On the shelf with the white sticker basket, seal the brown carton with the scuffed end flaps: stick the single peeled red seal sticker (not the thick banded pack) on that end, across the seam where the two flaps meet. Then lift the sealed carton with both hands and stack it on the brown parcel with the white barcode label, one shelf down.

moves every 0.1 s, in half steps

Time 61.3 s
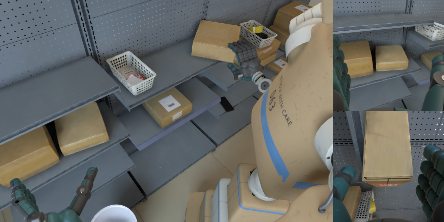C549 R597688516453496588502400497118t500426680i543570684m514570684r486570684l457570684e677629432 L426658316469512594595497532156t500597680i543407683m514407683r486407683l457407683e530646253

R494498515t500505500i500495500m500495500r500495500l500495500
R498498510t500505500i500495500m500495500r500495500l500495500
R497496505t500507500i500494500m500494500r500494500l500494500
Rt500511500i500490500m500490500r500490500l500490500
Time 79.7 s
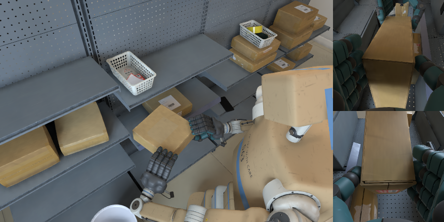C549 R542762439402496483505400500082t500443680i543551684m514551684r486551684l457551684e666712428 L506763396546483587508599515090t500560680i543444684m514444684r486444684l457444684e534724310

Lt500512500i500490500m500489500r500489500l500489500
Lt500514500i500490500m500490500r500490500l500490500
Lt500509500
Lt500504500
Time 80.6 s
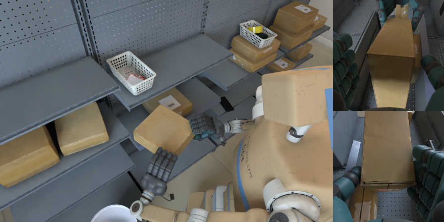C549 R543762441401496484505400499082t500443680i543551684m514551684r486551684l457551684e666711429 L506763392546483587508599515125t500576681i543425684m514425684r486425684l457425684e538727307

R505496538496506499500 L503498455
R507496547496508499500 L503496455
R511498556496512499500 L503496455
R512496561496514499500 L505496456
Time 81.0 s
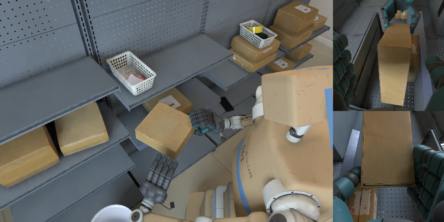C549 R544762450401496487504400499082t500443680i543551684m514551684r486551684l457551684e666709435 L506763384546484587508599514137t500582680i543420684m514420684r486420684l457420684e543731301

R511496563496514499500 L504496458
R510498560498514500500 L502496474
R510498560498514500500 L502496490
R511498563496514499500 L502498499500500500500
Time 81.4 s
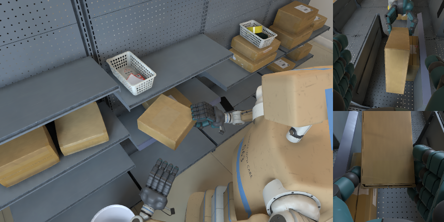C549 R546762465400496495504400499082t500443680i543551684m514551684r486551684l457551684e664706442 L506763377546483587508599515137t500583680i543420684m514420684r486420684l457420684e545733298

R511498563496514499500
R512500561498514500500
R512500561498514501500 L502496499
R511500556498514501500
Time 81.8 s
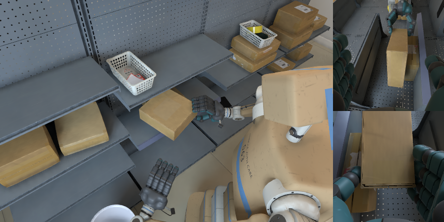C549 R548761479400496503504400499082t500443680i543551684m514551684r486551684l457551684e662704448 L506763377546484587508599514137t500583680i543420684m514420684r486420684l457420684e545733298

R508500551498514500500
R508500541498512500500
R508500533498508500500
R506502526500508500500
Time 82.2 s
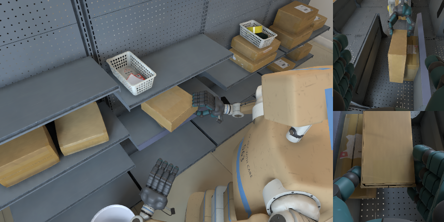C549 R549761487400496509504400500082t500443680i543552684m514552684r486552684l457551684e660703451 L506763377546484587508599514137t500583680i543420684m514420684r486420684l457420684e545733298

R505502522
R506502518500506500500
R506502516
R505502512
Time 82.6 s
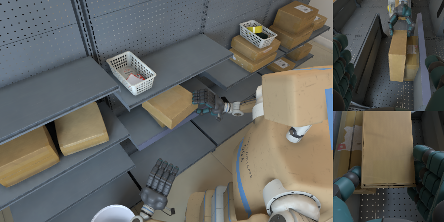C549 R549761492401496511504400500082t500444680i543552684m514552684r486552684l457552684e659703452 L506763377546483587508599515137t500583680i543420684m514420684r486420684l457420684e545733298

hold
hold
hold
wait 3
L500498500
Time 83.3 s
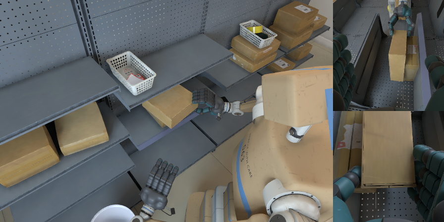C549 R549761493401496512504400500082t500444680i543552684m514552684r486552684l457552684e659702452 L506763377546483587508599515137t500583680i543420684m514420684r486420684l457420684e545733298

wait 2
L502496499
Rt500517499i500491499m500490499r500490499l500491499
Rt500506500i500497500m500497500r500497500l500497500
Rt500499500i500501500m500501500r500501500l500501500
Ri500501500m500501500r500501500l500501500
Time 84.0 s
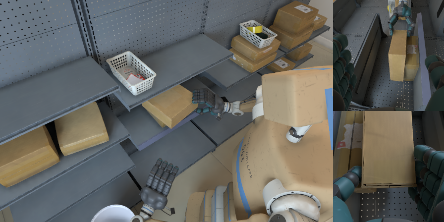C549 R550761493401496512504400500084t500443680i543553684m514553684r486553684l457553684e659703452 L506763377546484587508599514137t500583680i543420684m514420684r486420684l457420684e545733298

Rt500498500i500501500m500501500r500501500l500501500
R503500497t500497500i500501500m500501500r500501500l500501500
Rt500494500i500504500m500504500r500504500l500504500
Rt500489500i500509500m500511500r500511500l500509500
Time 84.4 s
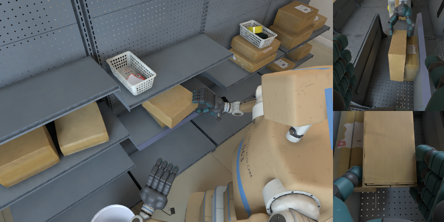C549 R550762494401496513504400500091t500441680i543557684m514557684r486557684l457557684e659703452 L506763377546484587508599514137t500583680i543420684m514420684r486420684l457420684e545733298

Rm500512500r500512500
Rm500507500r500508500
Rm500502500r500502500
hold
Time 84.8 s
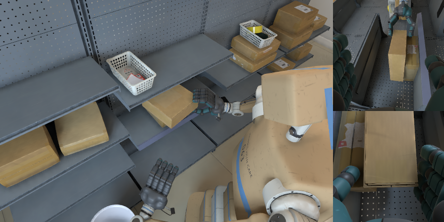C549 R550762493401496513504400500108t500432680i543566684m514566684r486566684l457566684e659703452 L506763377546484587508599515137t500583680i543420684m514420684r486420684l457420684e545733298

R503496495t500497501i500502500m500502500r500502500l500502500
R513494481t500494501i500506500m500506500r500506500l500506500
R524490463
R528490455t500496500
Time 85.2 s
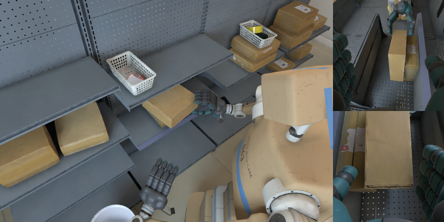C549 R552761490401496513504400500117t500427681i543570684m514570684r486570684l457570684e662702450 L506763377546484587508599515137t500583680i543420684m514420684r486420684l457420684e545733298

R524488454500500500500
R506476452
R486464447
R467452442
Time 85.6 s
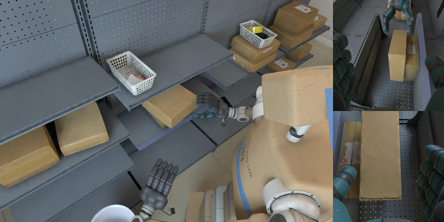C549 R552756478401496513504400500119t500426680i543571684m514571684r486571684l457571684e668699445 L506763377546483587508599515137t500583680i543420684m514420684r486420684l457420684e544733298

R455448441
R449456440
R447468439
R445480439
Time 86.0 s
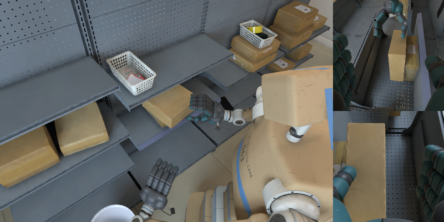C549 R541748465401496514504400500119t500426680i543571684m514571684r486571684l457571684e670700440 L506763377546483587508599515137t500583680i543420684m514420684r486420684l457420684e544733298

R445488441
R449494456
R454496476
R463496501
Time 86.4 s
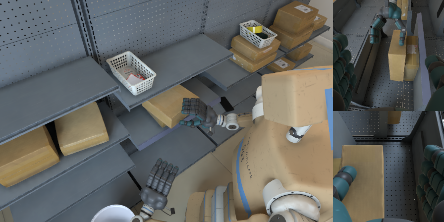C549 R530747457401496514504400500119t500426680i543571684m514571684r486571684l457571684e667710432 L506763377546484587508599514137t500583680i543420684m514420684r486420684l457420684e545733298

R469498517
R473498524
R475498527
R475496527
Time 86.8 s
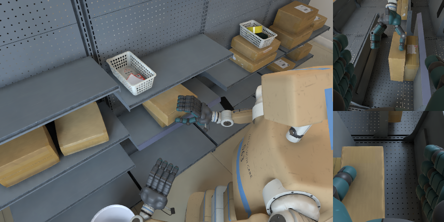C549 R524747463401496512504400500120t500426680i543571684m514571684r486571684l457571684e661711439 L506763377546484587508599514137t500583680i543420684m514420684r486420684l457420684e545733298

R475496527
R476496523
R478496521
R481496520
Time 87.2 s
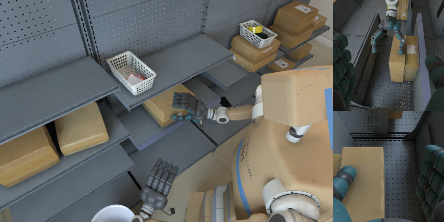C549 R519747468401496512504400500120t500425680i543571684m514571684r486571684l457571684e657712445 L506763377546484587508599514137t500583680i543420684m514420684r486420684l457420684e545733298

R485496517
R492496508
hold
hold
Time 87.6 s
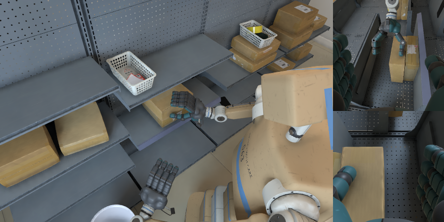C549 R517747470401496513504400500120t500425680i543571684m514571684r486571684l457571684e654712447 L506763377546484587508599514137t500583680i543420684m514420684r486420684l457420684e545733298

hold
R523496483t500493500i500506500m500506500r500506500l500506500
R547496468t500488500i500510500m500510500r500510500l500510500
R573496465t500490500
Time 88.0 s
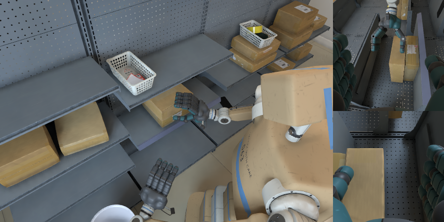C549 R523747466401496513504400500134t500418680i543578684m514578684r486578684l457578684e658711444 L506763377546483587508599515137t500583680i543420684m514420684r486420684l457420684e545733298

R585496465t500495500
R591498467
R584498469
R554498481
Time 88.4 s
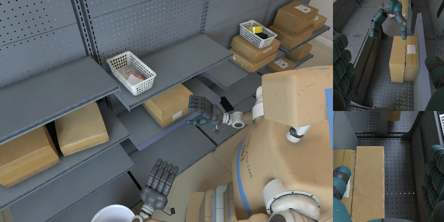C549 R540747460401496514504400500140t500415680i543581684m514581684r486581684l457581684e671703435 L506763377546483587508599515137t500583680i543420684m514420684r486420684l457420684e545733298

hold
R500496498
hold
hold
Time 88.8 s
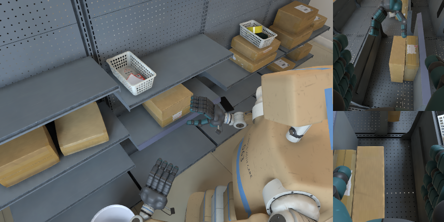C549 R542747460401496513504400500140t500415680i543581684m514581684r486581684l457581684e672701434 L506763377546484587508599514137t500583680i543420684m514420684r486420684l457420684e544733298

hold
hold
hold
hold
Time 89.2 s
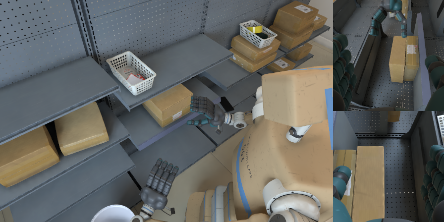C549 R542747460401496513504400500140t500415680i543581684m514581684r486581684l457581684e672701434 L506763377546484587508599514137t500583680i543420684m514420684r486420684l457420684e545733298

hold
hold
hold
hold
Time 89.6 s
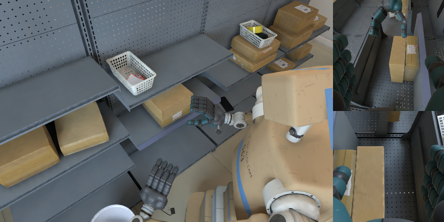C549 R542747460401496513504400500140t500415680i543581684m514581684r486581684l457581684e672701435 L506763377546484587508599514137t500583680i543420684m514420684r486420684l457420684e545733298

done
